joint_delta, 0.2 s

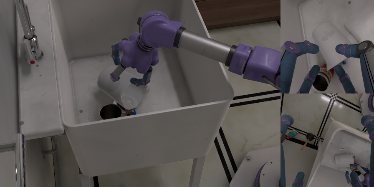R joints 46 -6 67 115 149 20, 709 -203 393, 0 0 -100, -20 98 0, 195, tips 0 -110 179, 109 0 179, 0 109 179, -109 0 179. L joints 24 -10 67 151 80 -130, 721 144 175, 40 -7 -91, -34 -94 -8, 61, tips 0 40 179, 40 0 178, 0 -41 179, -41 0 179. Camera 329 986 1233, 23 -57 -79, -92 -38 1

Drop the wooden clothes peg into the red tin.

L472514516538477504501t500500500i500500500m500500500r499500500
